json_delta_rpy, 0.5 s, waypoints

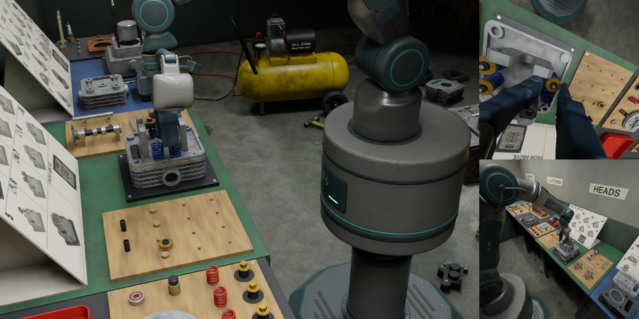R 550 77 101, 0 17 -99, -8 98 17, 29. Base. Camera 668 1071 635, -22 -83 -51, -96 27 -4

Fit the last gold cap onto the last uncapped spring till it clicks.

{"arm": {"position": {"x": 5.7, "y": 27.4, "z": 21.2}, "rotation": {"roll": -0.9, "pitch": -0.1, "yaw": 7.4}}, "base": {"forward": 0.0, "left": -0.1, "turn_left": 0.0}}
